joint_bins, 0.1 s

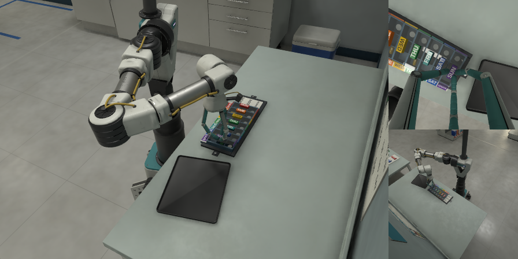R joints 88 89 -78 135 -90 91 -27, 331 -316 900, 7 0 -100, -30 -95 -2, 12, tips 0 -18 200, 10 6 198, -5 5 200. Torso joints 283. Base. Camera 501 -1172 1744, -22 70 -68, 97 24 -7

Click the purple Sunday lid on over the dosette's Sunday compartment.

128 128 128 128 128 128 128 0 128 128 128 128 128 128 128 128 128 128 128 128 128
